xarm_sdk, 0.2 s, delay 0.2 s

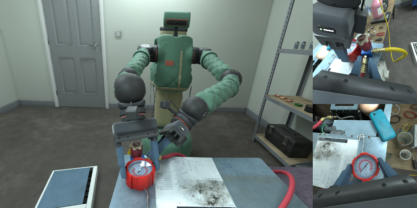R 1203 -204 37, 49 18 -85, 34 -94 0, 75. L 1130 -175 23, 53 -67 -52, -81 -21 -55, 20. Camera 1543 -183 336, -94 3 -34, 2 100 4
right.set_servo_cartesian([1203.2, -203.7, 37.0, -179.7, -31.7, 19.6])
right.set_gripper_position(578)
left.set_servo_cartesian([1129.9, -174.8, 23.3, -133.3, -41.1, -110.1])
left.set_gripper_position(157)

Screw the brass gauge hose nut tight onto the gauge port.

right.set_servo_cartesian([1204.2, -203.7, 37.1, -179.7, -31.8, 19.4])
right.set_gripper_position(502)
left.set_servo_cartesian([1133.4, -174.3, 24.2, -157.1, -49.2, -93.4])
left.set_gripper_position(228)
